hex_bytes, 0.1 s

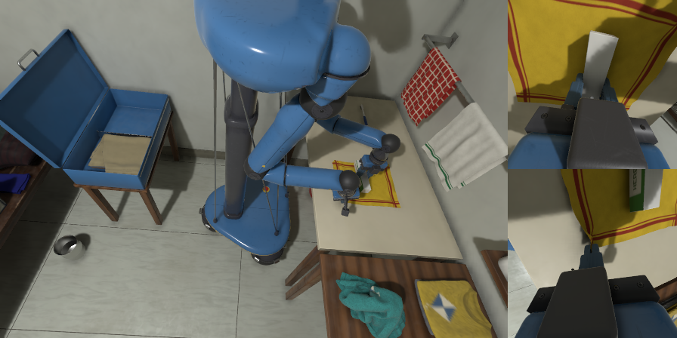R 475 904 513, 34 92 20, 94 -34 -4, 2. L 591 901 641, 0 100 1, -100 0 4, 34. Base. Camera 1215, 8 81 58, 99 -10 0

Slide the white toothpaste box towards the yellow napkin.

800800800800800800FFF82180281E800800800B47800800800
